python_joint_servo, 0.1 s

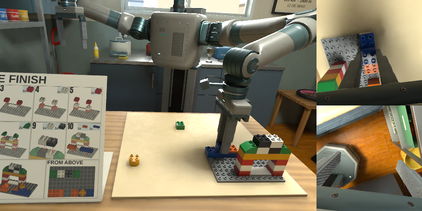R joints 126 63 -106 117 -68 97 -127, 485 -359 270, 0 0 -100, 0 -100 0, 128. L joints 105 53 -119 91 -81 73 -26, 634 407 51, 0 0 -100, -87 -49 0, 31. Torso joints 634. Base. Camera 1198 438 399, -83 -39 -39, -44 90 5
right.servo_j([2.206, 1.094, -1.853, 2.033, -1.189, 1.702, -2.218])
right.gripper.move(0.128)
left.servo_j([1.826, 0.926, -2.069, 1.589, -1.415, 1.276, -0.453])
left.gripper.move(0.031)
torso.move(0.634)
base.move(0.000, 0.000, 0.000)

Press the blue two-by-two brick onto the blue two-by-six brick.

right.servo_j([2.207, 1.096, -1.852, 2.036, -1.189, 1.702, -2.217])
left.servo_j([1.829, 0.926, -2.068, 1.590, -1.414, 1.281, -0.454])
left.gripper.move(0.018)
